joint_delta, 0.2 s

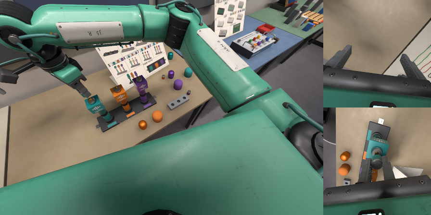R joints 98 -6 -82 89 -83 98 -35, 444 182 250, 0 0 -100, 75 66 0, 22. L joints 98 80 -74 114 -79 112 -107, 448 460 297, -1 0 -100, -60 80 1, 110. Torso joints 594. Base. Camera 119 -17 568, 48 -15 -86, -30 -95 0

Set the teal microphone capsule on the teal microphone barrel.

R494501490506490493502490 B500500500
